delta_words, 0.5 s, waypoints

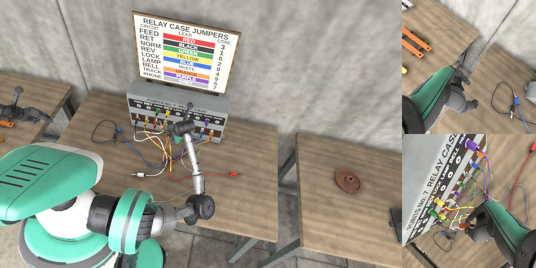R -65 977 734, -77 48 41, 58 80 15, 0, tips 10 37 123, 17 59 126, 7 45 63, -10 43 56, -22 42 51. L -634 1033 795, 73 67 10, 54 -48 -69, 27, tips 15 -17 125, 16 -76 125, 6 -43 74, -10 -40 66, -21 -39 60. Base. Camera 2055, 8 80 59, 99 -11 0

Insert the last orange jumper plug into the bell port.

R right 62 down 8 away 5 tipnear 4 cw 13 tipleft 17 open 1t509533484i505467482m500500500r500500500l500500500 L right 0 tipaway 0 open 1t500500500i500500500m500500500r500500499l501500498 B500500500
